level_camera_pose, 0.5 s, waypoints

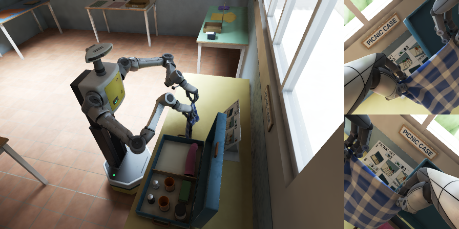R 69 1008 957, 16 99 -1, 98 -16 -7, 0, tips 18 46 134, 26 60 137, 7 63 134, -11 55 131. L 111 1007 1130, 15 99 -6, -91 16 39, 0, tips 18 -46 133, 27 -59 134, 4 -57 135, -11 -53 132. Base. Camera 1326, -3 71 70, 100 5 0
R517752489516599499598484493000t500500500i500500500m500500500r500500500 L528752532515599494409516539000t500500500i500500500m500500500r500500500 B500500500

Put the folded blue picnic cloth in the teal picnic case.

R517753438516599499598484493000t505538477i493473486m499490496 L528753482516599493410517539000t505464479i494520490m501513493r500499500
